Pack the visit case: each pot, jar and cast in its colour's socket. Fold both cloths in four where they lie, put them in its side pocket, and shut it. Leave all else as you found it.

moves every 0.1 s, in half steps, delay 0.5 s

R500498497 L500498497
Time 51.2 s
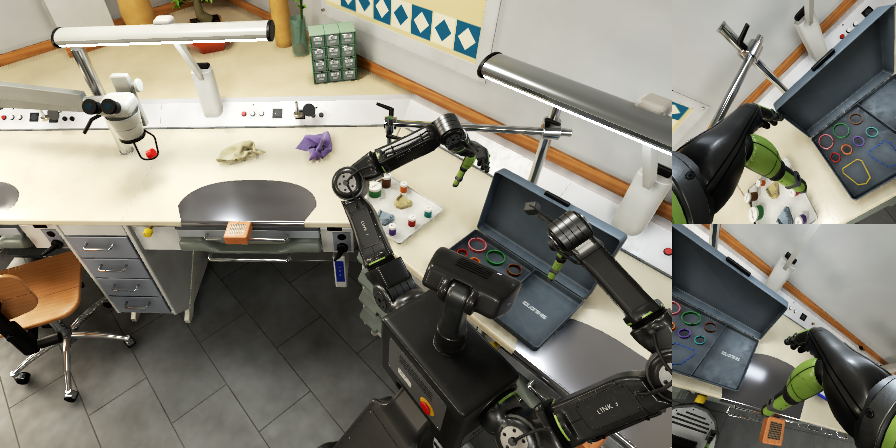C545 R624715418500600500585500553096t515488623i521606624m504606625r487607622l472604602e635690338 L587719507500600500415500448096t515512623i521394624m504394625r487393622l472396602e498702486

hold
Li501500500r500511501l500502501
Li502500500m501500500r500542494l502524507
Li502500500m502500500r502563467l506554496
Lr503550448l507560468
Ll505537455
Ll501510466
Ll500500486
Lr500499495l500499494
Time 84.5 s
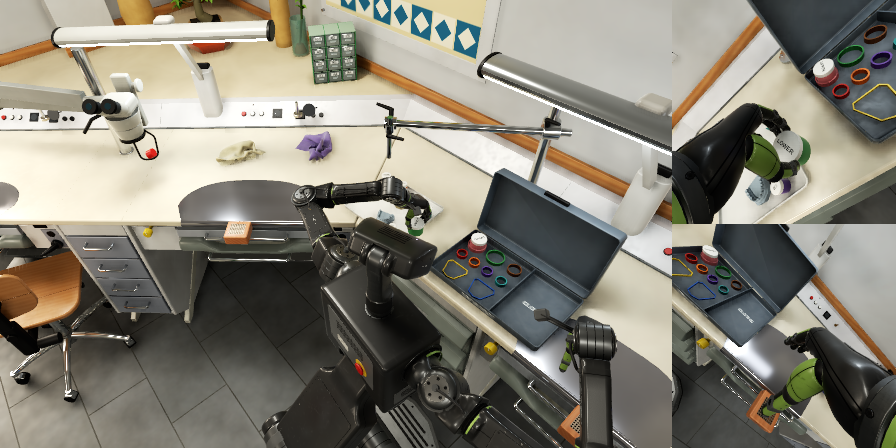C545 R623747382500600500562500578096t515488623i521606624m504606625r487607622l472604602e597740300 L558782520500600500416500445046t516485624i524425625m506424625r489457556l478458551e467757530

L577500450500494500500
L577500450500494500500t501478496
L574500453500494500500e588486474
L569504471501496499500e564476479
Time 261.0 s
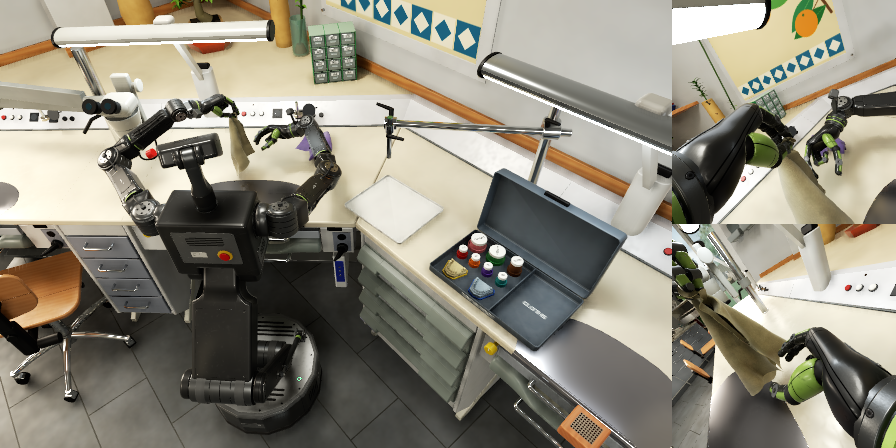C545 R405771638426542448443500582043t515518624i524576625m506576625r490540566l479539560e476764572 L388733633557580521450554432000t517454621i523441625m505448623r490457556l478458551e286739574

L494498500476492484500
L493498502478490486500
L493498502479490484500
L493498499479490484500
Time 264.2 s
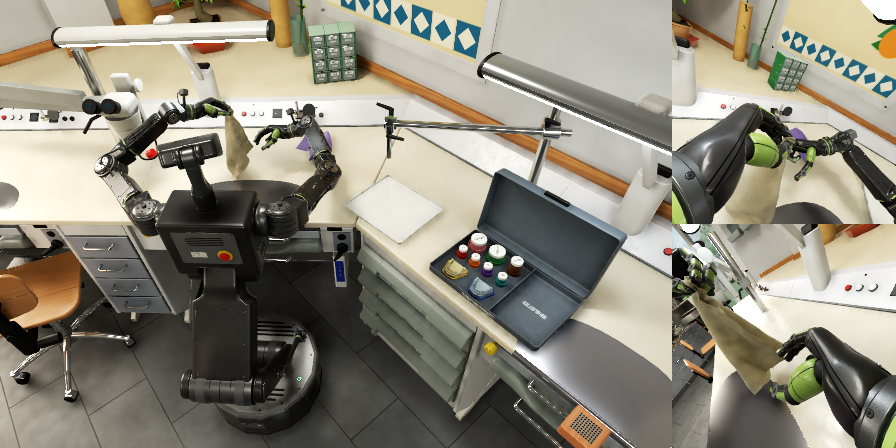C545 R405771638426542448443500582043t515518624i524576625m506576625r490540566l479539560e476764572 L383732634587550497491509401000t518453621i523441625m505448623r490457556l478458551e282744571

hold
hold
hold
R495500503
R486504509t500501500m500499500
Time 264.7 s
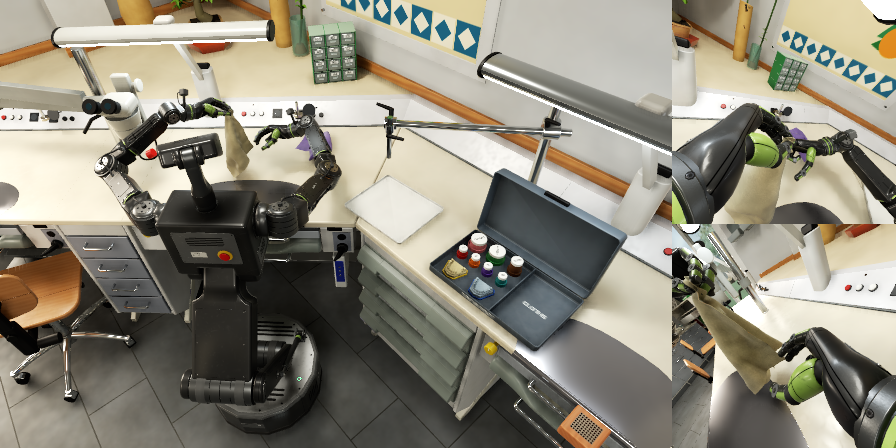C545 R405771638426542448443500582043t515518624i524576625m506576625r490540566l479539560e476764572 L383732634587550497491509401000t518453621i523441625m505448623r490457556l478458551e282744571

R482506514
R484506512i500499500
R485504511
R485504508 L503498497
R486504501t500505500i500498500m500497500r500500499l500500499
R484504494t500499500i500499500m500499500l500500499
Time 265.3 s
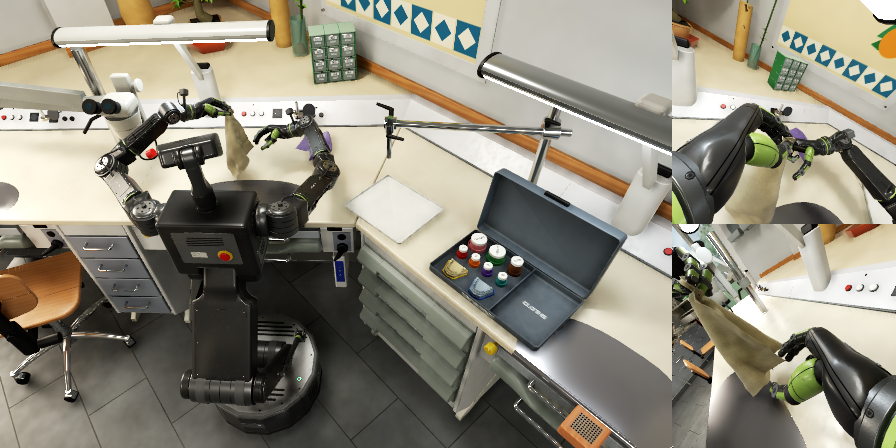C545 R403772640426542448443500582043t515518624i524576625m506576625r490540566l479539560e473764573 L383732634587550497491509401000t518453621i523441625m505448623r490457556l478458551e282744571

R485504492t500505499i500497499m500497499
R484504491t500501500i500499500m500499500
R484502491t500500501r500500501l500500501
R487502491t500498501
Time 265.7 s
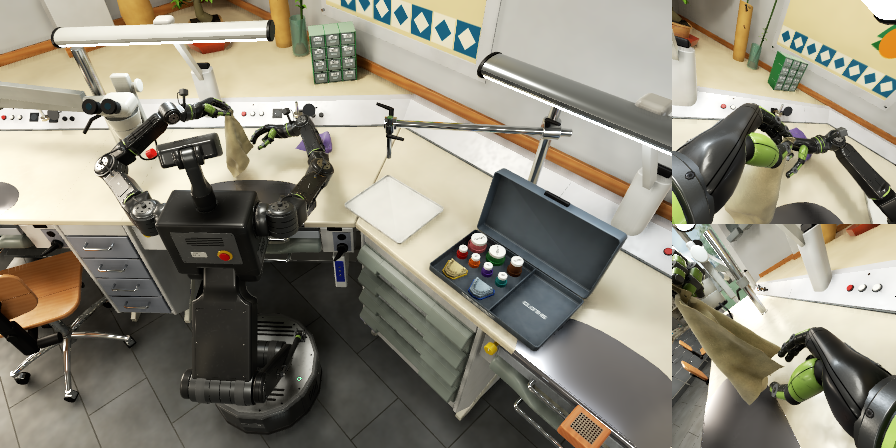C545 R399773642426542448443500582041t515519624i524575625m506575625r490540566l479539560e468763575 L383732634587550497491509401000t518453621i523441625m505448623r490457556l478458551e282744571

R493500493t500499500
hold
hold
hold
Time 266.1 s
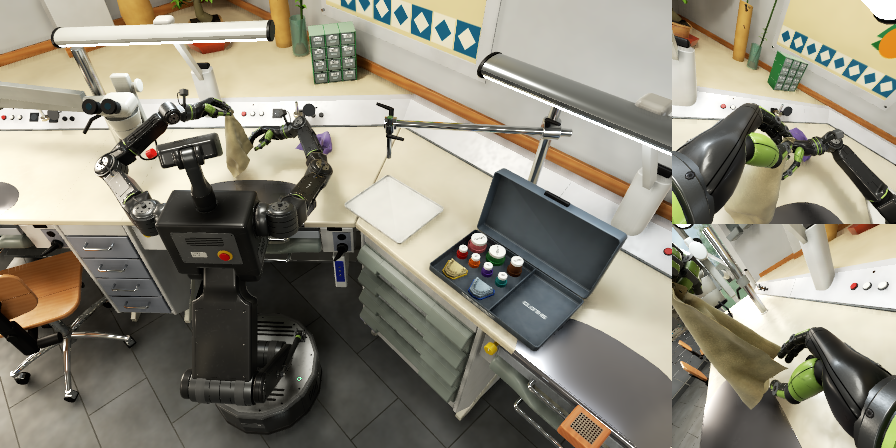C545 R396775641426542448443500582036t515522624i524573625m506573625r490540565l479539559e468765575 L383732634587550497491509401000t518453621i523441625m505448623r490457556l478458551e282744571

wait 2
Rt500504500i500499500m500498500
Rt501512498i500494499m500494499r500500498l501500498
Rt500505499i500498499m500498499r500500499l501500499
Rt501512497i499493499m500494498r500500498l500501498
Rt500499500i500500501m500499500r500500501l500500501
Rt501510498i500495500m500494499r500500499l500500499
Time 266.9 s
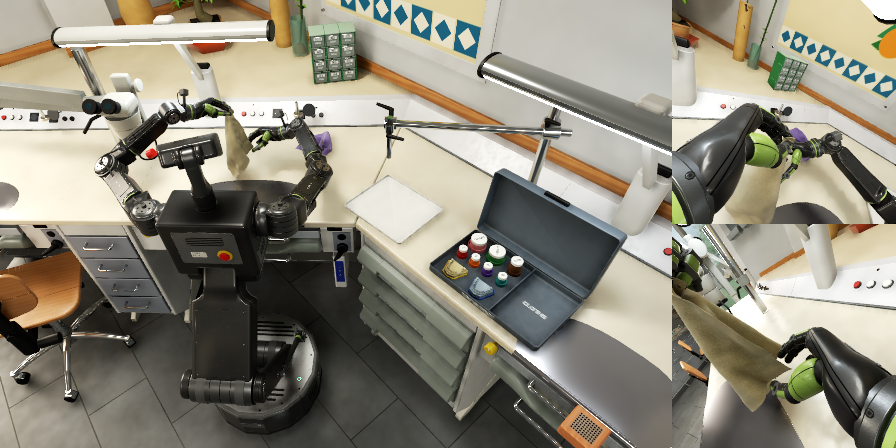C545 R394775641426542448443500582037t515521624i524573625m506573625r490540566l478539560e468765575 L383732634587550497491509401000t518453621i523441625m505448623r490457556l478458551e282744571

Rt499498501i500501500m500501501r500500501l500500501
Rt500509498i499494499m500495499r500501499l500500499
Rt499496501i500500501m500501501r500500501l500500501
Rt501508498i500495499m500495499r500500499l500500499
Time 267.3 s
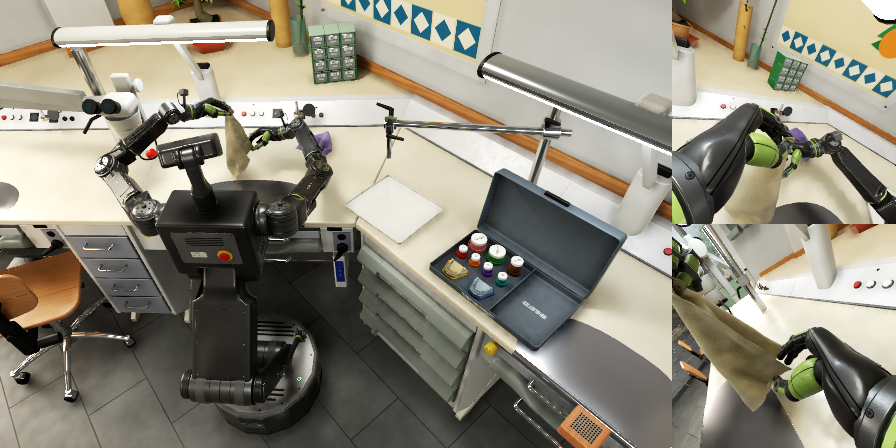C545 R394775641426542448443500582020t516532622i523567624m506567624r490540565l479539558e468765575 L383732634587550497491509401000t518453621i523441625m505448623r490457556l478458551e282744571

Rt500496502i501501500m500501501r500500501l500500501
Rt501507499i500495499m500496499r500500499l500500499
Rt499496502i501499501m500498501r500500501l500500501
Ri500498501m500498501
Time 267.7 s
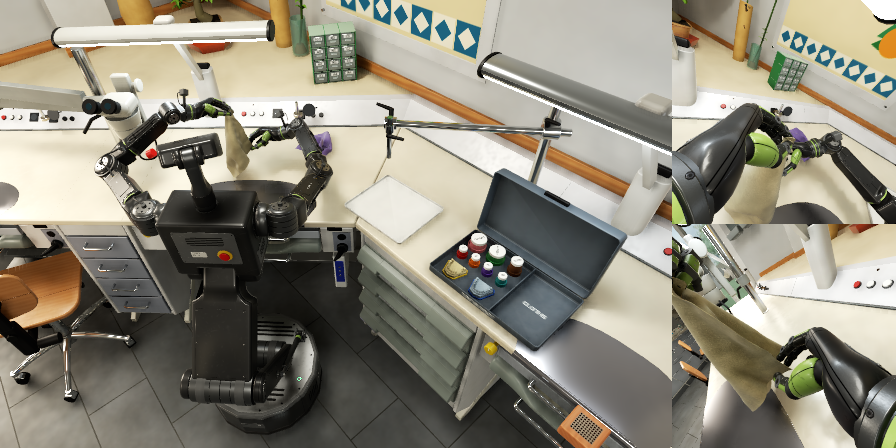C545 R394775641426542448443500582013t516536622i523564624m506564624r490540565l479539558e468765575 L383732634587550497491509401000t518453621i523441625m505448623r490457556l478458551e282744571

Rt500502500i500499500m500499500l501500500
Rt500498501i500501500m500501500l501500501
Rt500507498i499496499m500496499r500500499l500500499
Rt499499501i500497501m500497501r499500500l500500501
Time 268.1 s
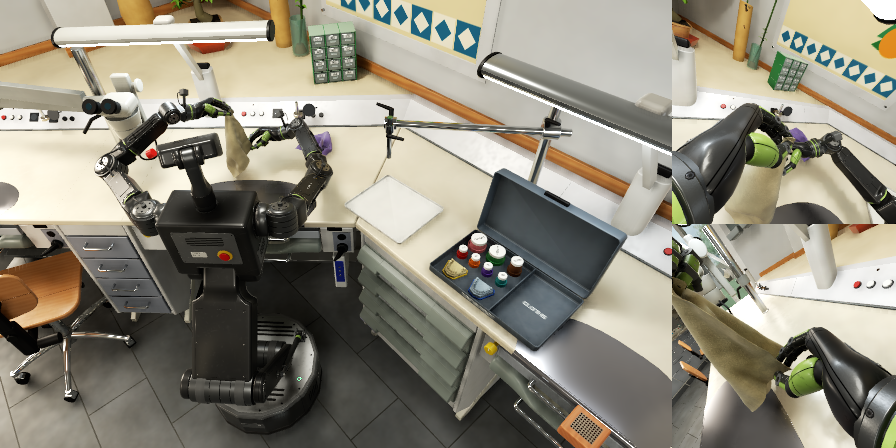C545 R394775641426542448443500582008t516538622i523561624m506561624r490540565l478539558e468765575 L383732634587550497491509401000t518453621i523441625m505448623r490457556l478458551e282744571

Rt500508498i499496499m500497499r500500499l500500499
Rt500497502i501499501m500500501r500500501l500500501
Rt501506498i500497499m500497499r500500499l500500499
Rt500500501i501497500m500497501r500500501l500500501
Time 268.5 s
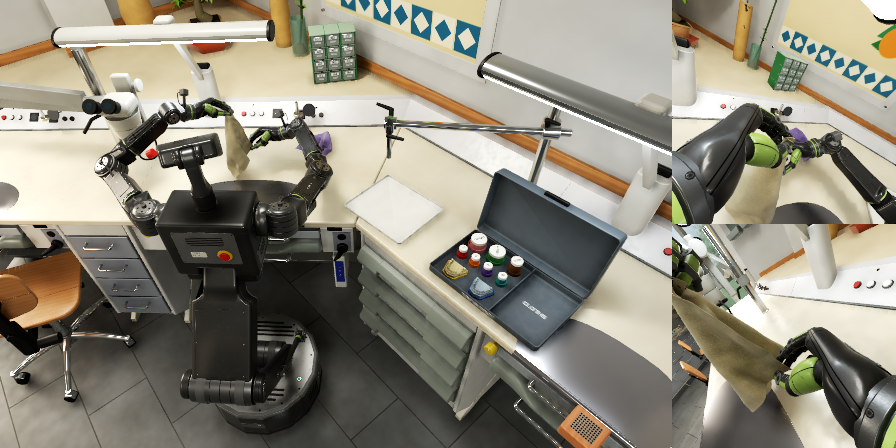C545 R394775641426542448443500582009t516536624i524561625m506560624r490540566l479539559e468765575 L383732634587550497491509401000t518453621i523441625m505448623r490457556l478458551e282744571

Rt500502501i500495500m500496501
Rm500496501
Rt499503501i500495500m500495500
Rt500506499i500494499m500494499
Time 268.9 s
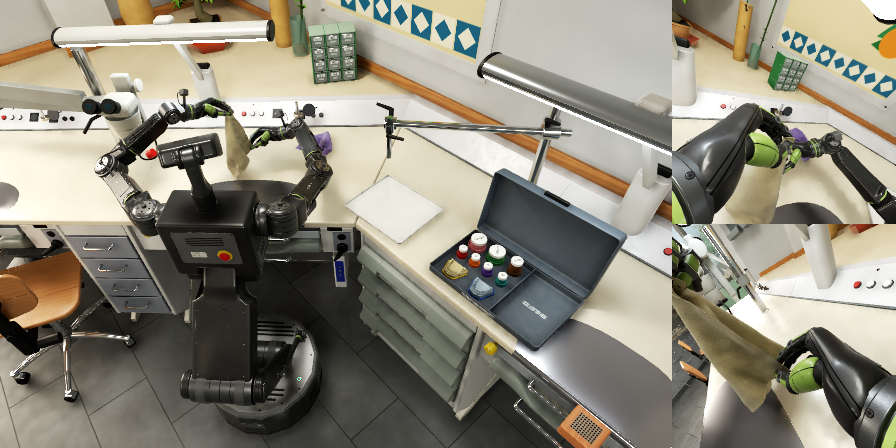C545 R394775641426542448443500582003t515539624i523557625m506557625r490540566l479539559e468765575 L383732634587550497491509401000t518453621i523441625m505448623r490457556l478458551e282744571

Rt500507499m500494499
Rt501513495i498494497m499493496r500500499l501500499
Rt503527488i495488495m498487492r500500497l501500497
Rt504539480i494482492m497481488
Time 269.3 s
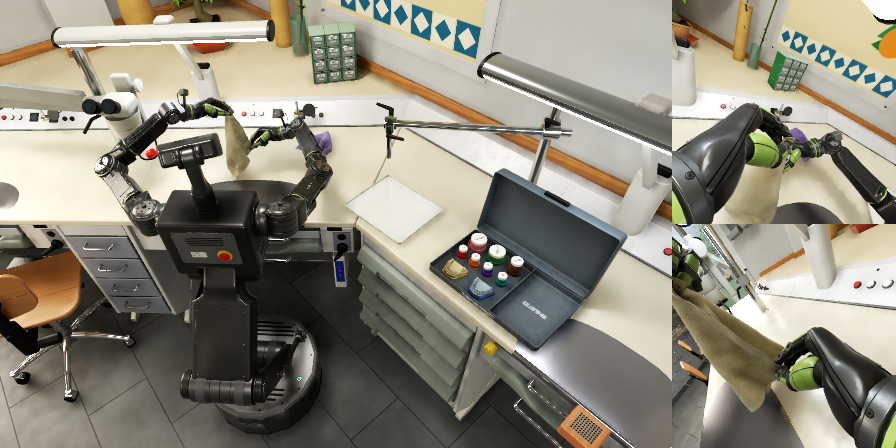C545 R394775641426542448443500582000t515540625i524553626m506553626r490540566l478539560e468765575 L383732634587550497491509401000t518453621i523441625m505448623r490457556l478458551e282744571

Rt504538479i494481491r500500497l501500497
Rr500500497l501500497
Rr500500497
Rr500500497l500500498
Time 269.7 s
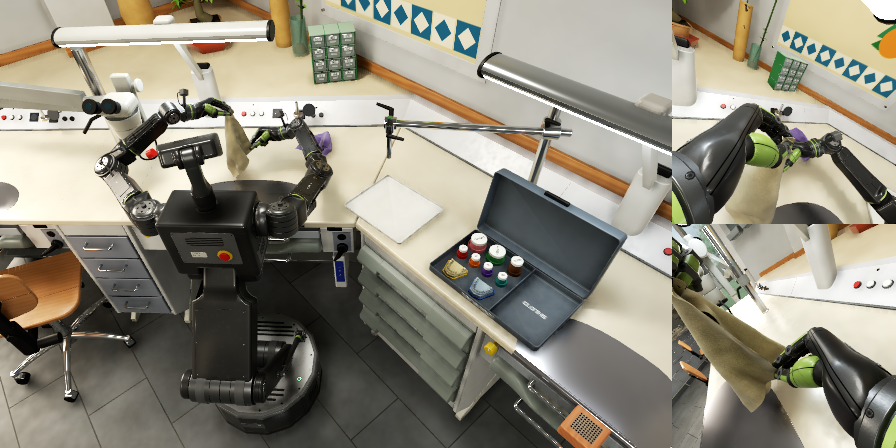C545 R394775641426542448443500582000t515541625i525551626m506550626r490540566l479539559e468765575 L383732634587550497491509401000t518453621i523441625m505448623r490457556l478458551e282744571

Rt503537480m498487491r500500497l500500498
Rl500500498
Rr500501498l500501498
hold
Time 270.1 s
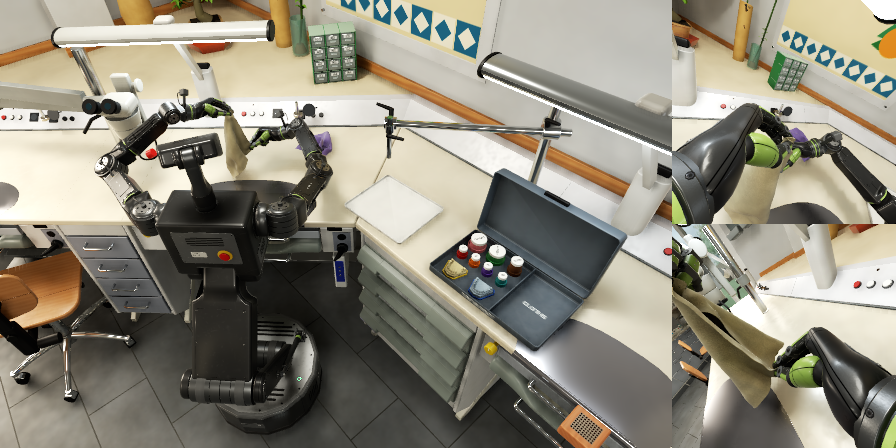C545 R394775641426542448443500582000t517543625i525550626m506545624r490540561l480539555e468765575 L383732634587550497491509401000t518453621i523441625m505448623r490457556l478458551e282744571

Rr499501499l500501499
Rr499501499l500501499
hold
Rr500501499l500501499
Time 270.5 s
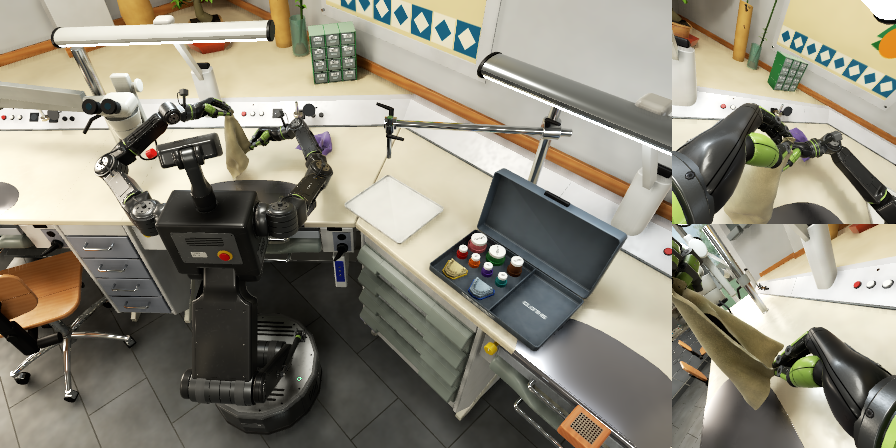C545 R394775641426542448443500582000t517544625i525550626m506545623r491540558l479539553e468765575 L383732634587550497491509401000t518453621i523441625m505448623r490457556l478458551e282744571

Rr500502499
hold
hold
hold
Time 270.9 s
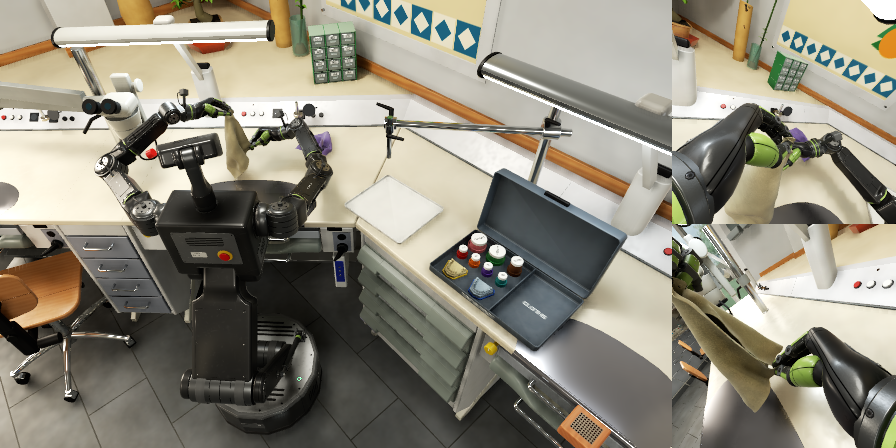C545 R394775641426542448443500582000t517545625i525551626m506544623r490541557l479541551e468765575 L383732634587550497491509401000t518453621i523441625m505448623r490457556l478458551e282744571

hold
hold
hold
hold
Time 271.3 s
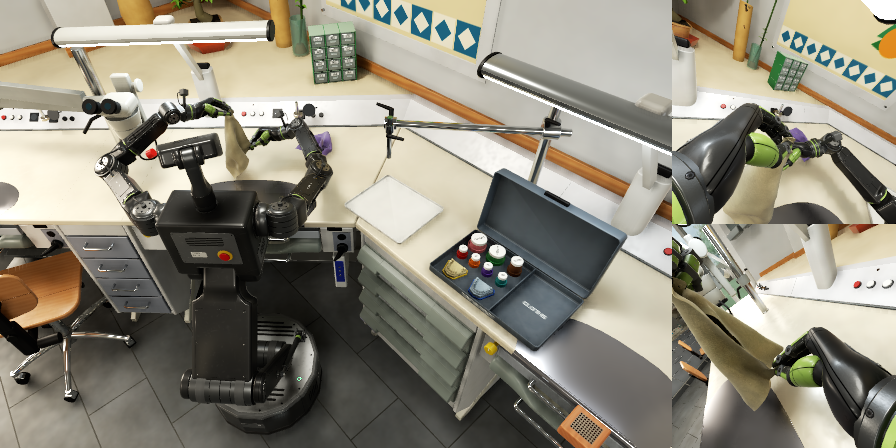C545 R394775641426542448443500582000t517545625i525551626m506544623r490543556l478542551e468765575 L383732634587550497491509401000t518453621i523441625m505448623r490457556l478458551e282744571

hold
hold
hold
hold
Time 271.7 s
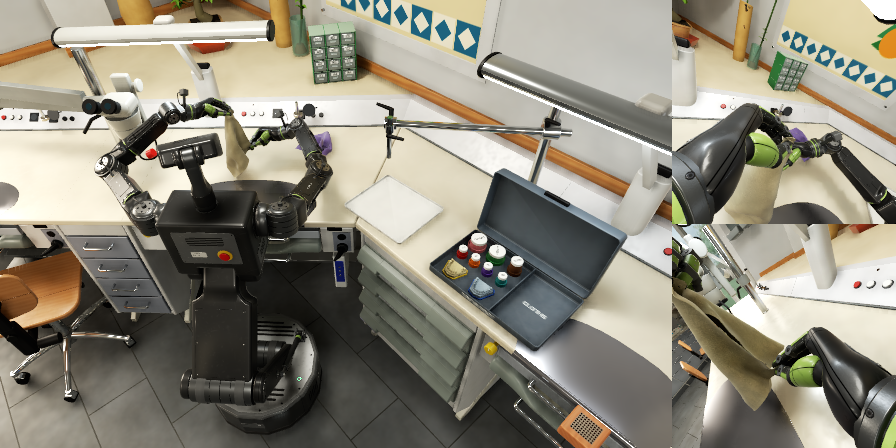C545 R394775641426542448443500582000t517545625i525551626m506544623r490543556l478542551e468765575 L383732634587550497491509401000t518453621i523441625m505448623r490457556l478458551e282744571

hold
hold
hold
hold
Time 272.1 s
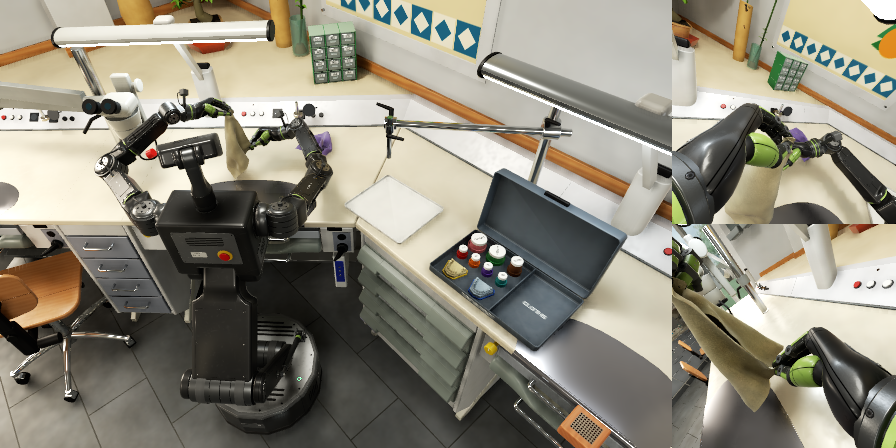C545 R394775641426542448443500582000t517545625i525551626m506544623r490543556l478542551e468765575 L383732634587550497491509401000t518453621i523441625m505448623r490457556l478458551e282744571

hold
hold
hold
hold
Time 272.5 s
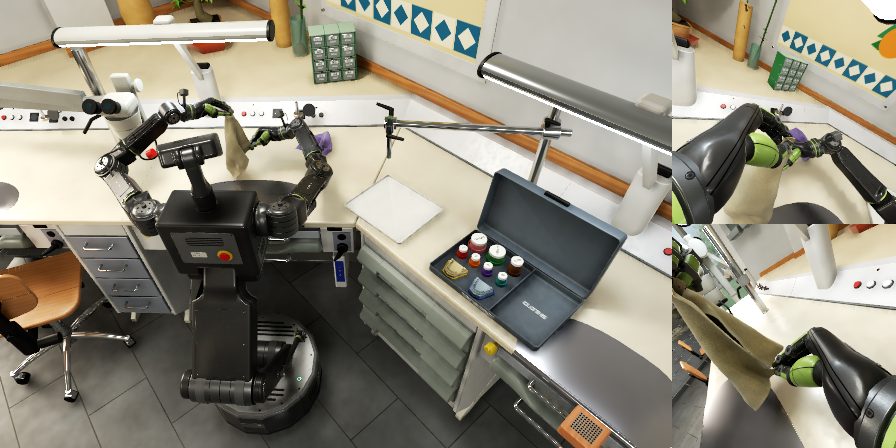C545 R394775641426542448443500582000t517545624i525551626m506544623r490543556l478542551e468765575 L383732634587550497491509401000t518453621i523441625m505448623r490457556l478458551e282744571

hold
hold
hold
hold
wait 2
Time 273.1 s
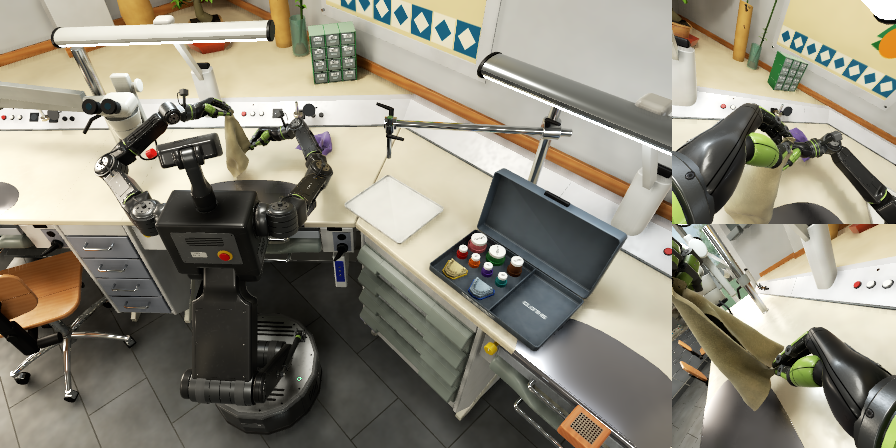C545 R394775641426542448443500582000t517545624i525551626m506544623r490543556l478542551e468765575 L383732634587550497491509401000t518453621i523441625m505448623r490457556l478458551e282744571

hold
hold
hold
hold
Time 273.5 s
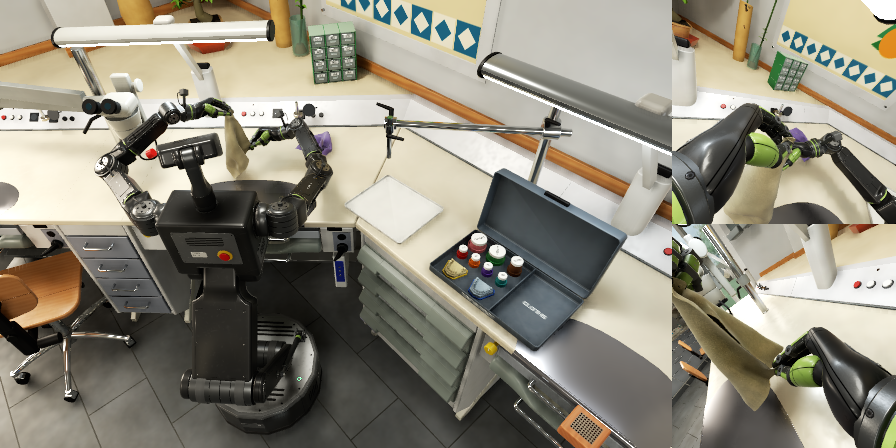C545 R394775641426542448443500582000t517545624i525551626m506545623r490543556l478542551e468765575 L383732634587550497491509401000t518453621i523441625m505448623r490457556l478458551e282744571

hold
hold
hold
hold
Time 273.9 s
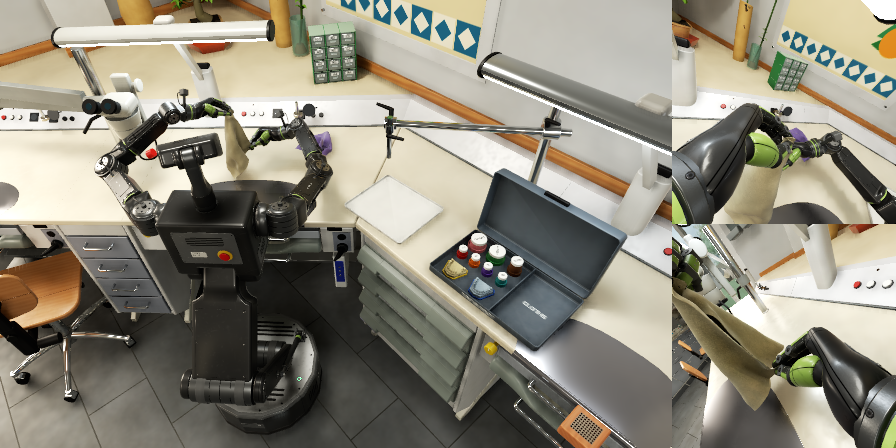C545 R394775641426542448443500582000t517545624i525551626m506545623r490543556l478542551e468765575 L383732634587550497491509401000t518453621i523441625m505448623r490457556l478458551e282744571

hold
hold
hold
hold
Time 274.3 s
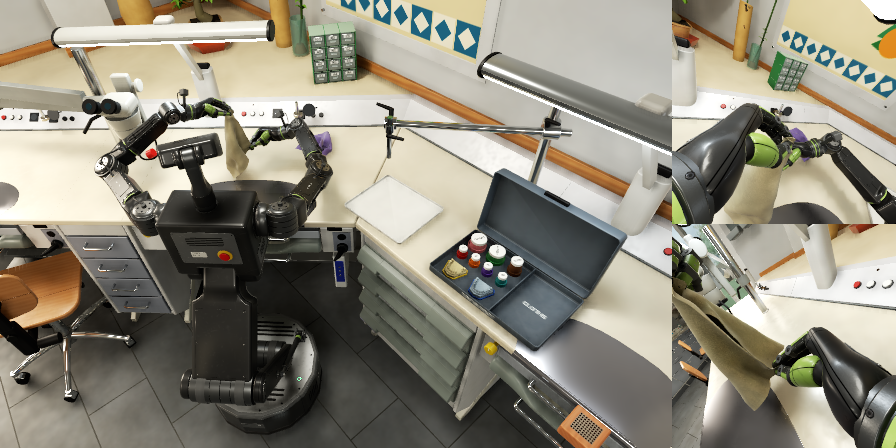C545 R394775641426542448443500582000t517545624i525551626m506545623r490543556l478542551e468765575 L383732634587550497491509401000t518453621i523441625m505448623r490457556l478458551e282744571

hold
hold
hold
hold
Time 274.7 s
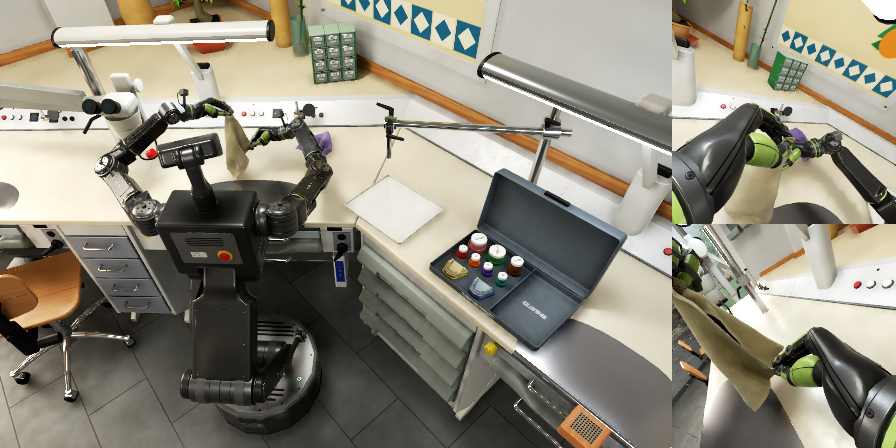C545 R394775641426542448443500582000t517545624i525551626m506544623r490543556l478542551e468765575 L383732634587550497491509401000t518453621i523441625m505448623r490457556l478458551e282744571

hold
hold
hold
hold
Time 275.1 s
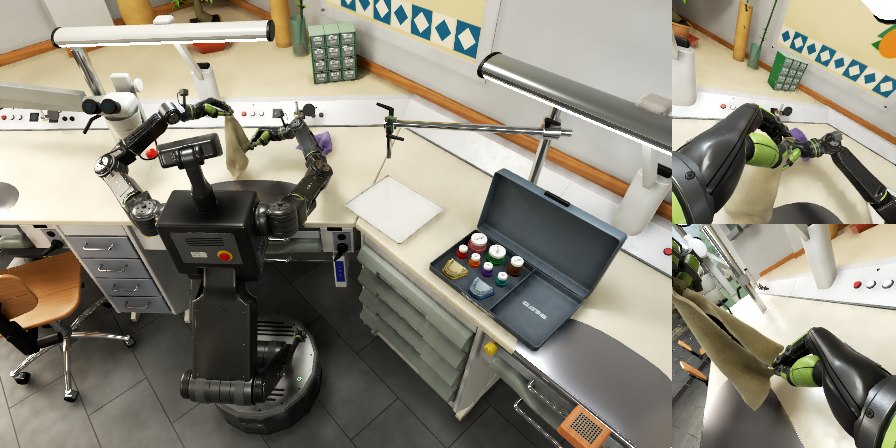C545 R394775641426542448443500582000t517545624i525551626m506545623r490543556l478542551e468765575 L383732634587550497491509401000t518453621i523441625m505448623r490457556l478458551e282744571

hold
hold
hold
hold
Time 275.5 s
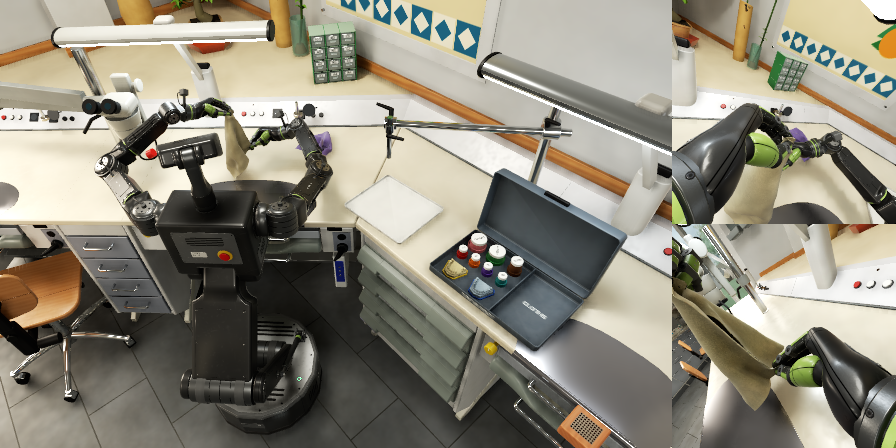C545 R394775641426542448443500582000t517545624i525551626m506545623r490543556l478542551e468765575 L383732634587550497491509401000t518453621i523441625m505448623r490457556l478458551e282744571

hold
hold
hold
hold
